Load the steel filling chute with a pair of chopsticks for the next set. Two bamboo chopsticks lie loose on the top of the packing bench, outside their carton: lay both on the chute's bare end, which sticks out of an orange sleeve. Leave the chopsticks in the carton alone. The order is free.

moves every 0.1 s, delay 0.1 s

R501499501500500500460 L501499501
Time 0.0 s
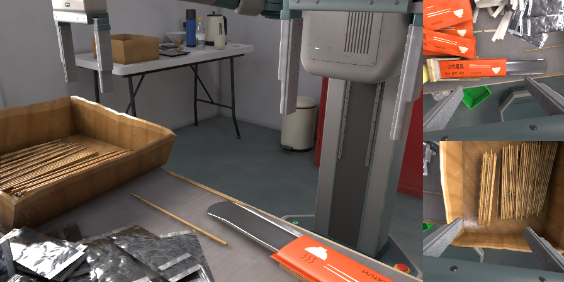C521 R433547448500600500427500568128e444489532 L535538359500600500427500568128e620481369

R504499499500495500460
R508500497500487500460
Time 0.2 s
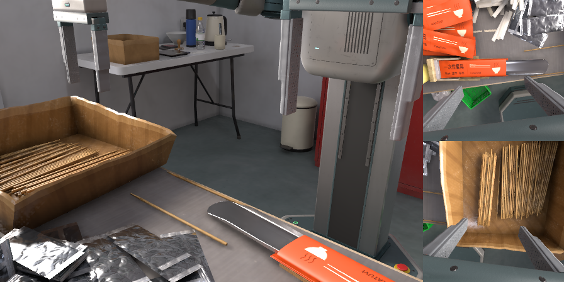C521 R433547448500600500426500568092e444489532 L536538359500600500427500568128e620481369

R517502493500480500460
R526504490500476500460
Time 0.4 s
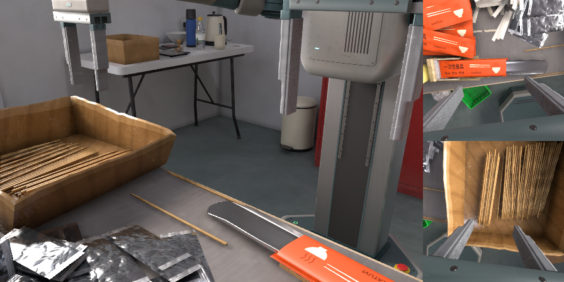C521 R434547447500600500422500562067e444489532 L536538359500600500427500568128e620481369

R536505485500475500478
R543507482500475500500
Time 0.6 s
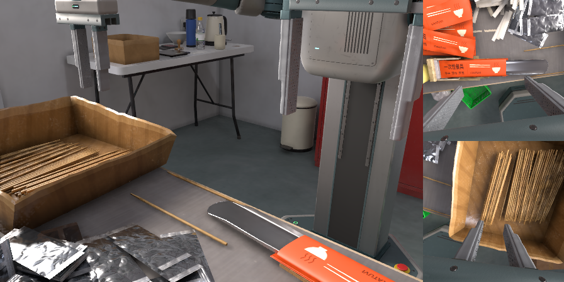C521 R438548445500600500414500551030e444490531 L535538359500600500427500568128e620481369

R548508480500474500500e506503476
R550508479500474500500e507503475
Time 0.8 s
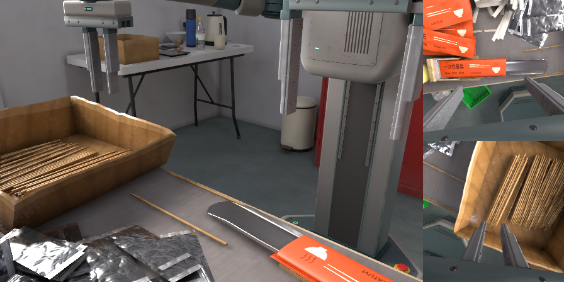C521 R445549442500600500408500539029e444491528 L536538359500600500427500568128e620481369

R550508479500474500500e508502474
R551508478500474500500
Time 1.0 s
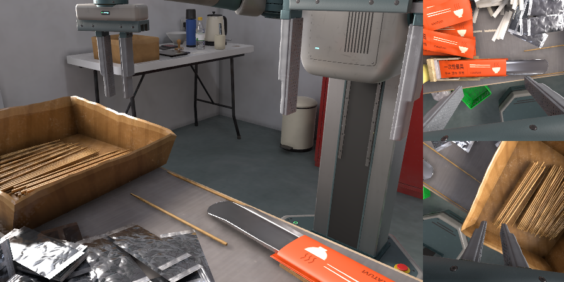C521 R453551439500600500403500525029e445491524 L536538359500600500427500568128e620481369

R551508479500474500500
R551508479500474499500
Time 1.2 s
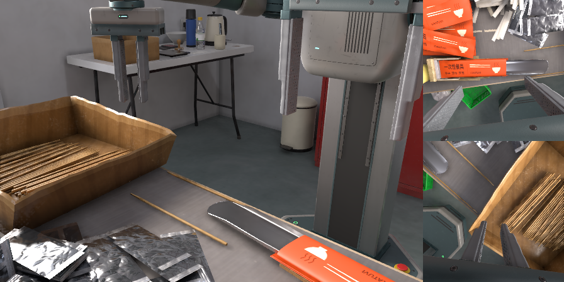C521 R461552435500600500401499511029e447491520 L536538359500600500427500568128e620481369

R551508479499474499500
R550508478499475499500
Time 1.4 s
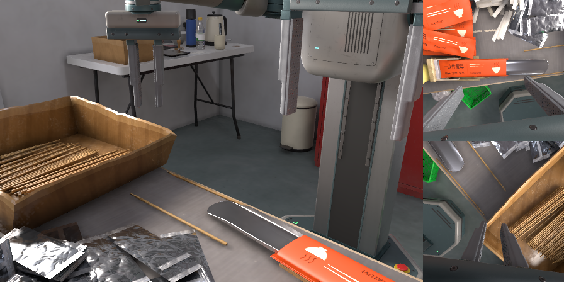C521 R469553432500600500400500497029e448492515 L536538359500600500427500568128e620481369

R549511479499475500500e515506467
R548515480500475500500
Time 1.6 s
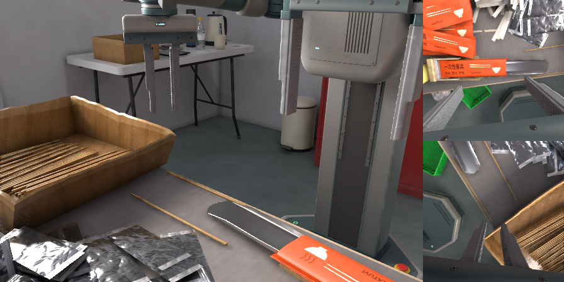C521 R477555428500600500402500483029e450493510 L536538359500600500427500568128e620481369

R542523483500474500500
R533532487500474500500
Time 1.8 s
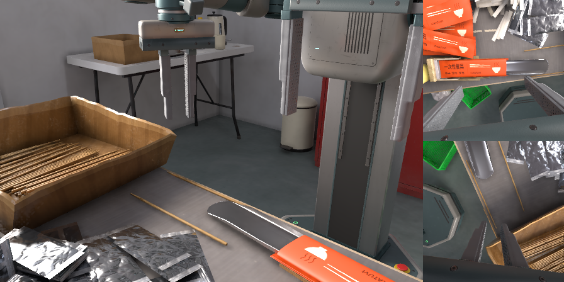C521 R484558424500600500405500469029e453494505 L536538359500600500427500568128e620481369

R522537491500474499500
R512537496500474499500
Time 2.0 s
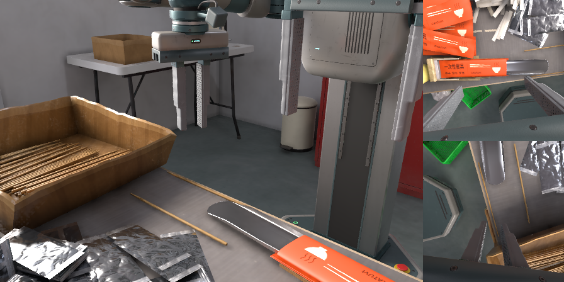C521 R489563422500600500410500456029e455496501 L536538359500600500427500568128e620481369

R506530499500474499500
R502522500499475500500
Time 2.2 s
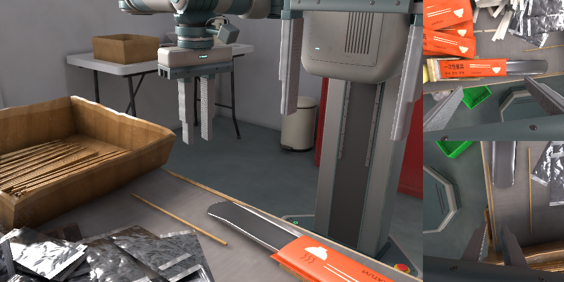C521 R491569421500600501418501443029e456500499 L536538359500600500427500568128e620481369

R501514501499479500500
hold
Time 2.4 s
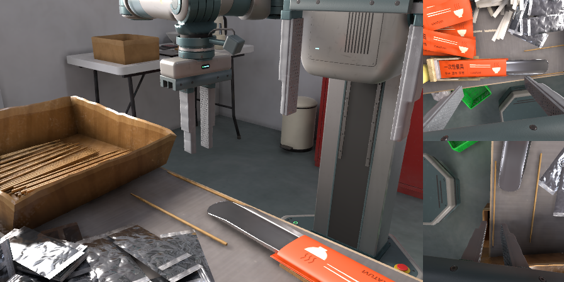C521 R491572421500600500426501432029e456503498 L536538359500600500427500568128e620481369

hold
hold
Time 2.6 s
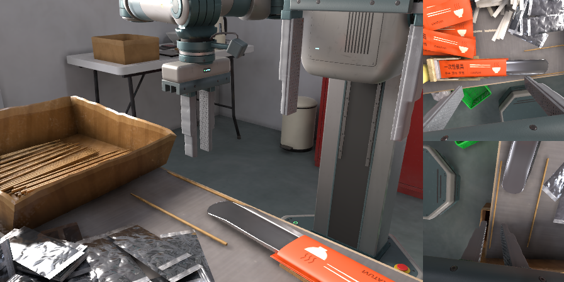C521 R491574421500600500432500427029e456504498 L536538359500600500427500568128e620481369

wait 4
R500498502
hold
hold
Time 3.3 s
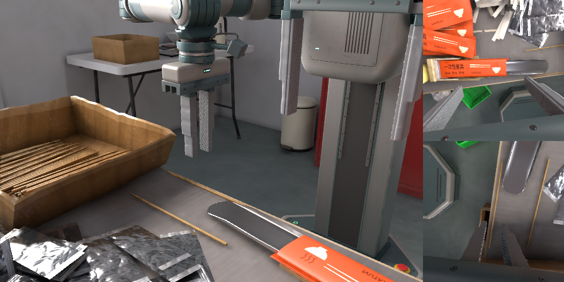C521 R491574421500600500432500427029e455504499 L536538359500600500427500568128e620481369

R501499502
Re501498498
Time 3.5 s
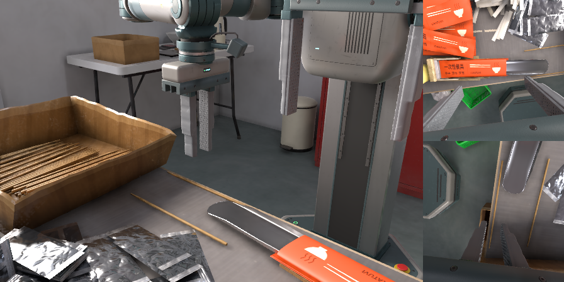C521 R491574421500600500432500427029e455504499 L536538359500600500427500568128e620481369

hold
hold
